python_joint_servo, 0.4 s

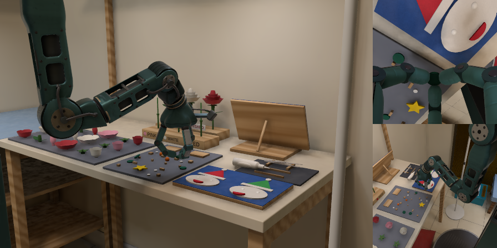R joints 11 -4 118 19 -79 152, 404 -25 62, 0 0 -100, -94 -33 0, 15, tips 0 -17 136, 13 8 136, -14 8 136. Torso joints 726. Base. Camera -219 -875 387, 59 78 -21, 79 -61 -2
arm.servo_j([0.189, -0.076, 2.068, 0.336, -1.377, 2.656])
arm.gripper.move(0.015)
arm.move_thumb(0.000, -0.017, 0.136)
arm.move_index(0.013, 0.008, 0.136)
arm.move_middle(-0.014, 0.008, 0.136)
torso.move(0.726)
base.move(0.000, 0.000, 0.000)

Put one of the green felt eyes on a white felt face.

arm.servo_j([0.353, 0.013, 1.920, 0.427, -1.381, 2.489])
arm.gripper.move(0.000)
arm.move_thumb(0.000, -0.014, 0.135)
arm.move_index(0.011, 0.006, 0.134)
arm.move_middle(-0.012, 0.006, 0.134)
